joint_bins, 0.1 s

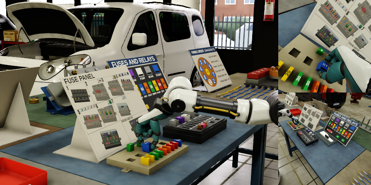R joints 43 2 57 -17 -66 30, 658 -297 43, 0 0 -100, 88 -48 0, 11, tips 15 29 124, 16 67 125, 7 43 72, -10 40 64, -21 39 58. Torso joints 398. Base. Camera 590 918 457, 8 -98 -19, -100 -8 1

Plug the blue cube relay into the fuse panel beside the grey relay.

129 129 136 130 119 125 0 128 128 128 128 127 128 128 128 127 128 128 127 128 128 128 128 128 128 128
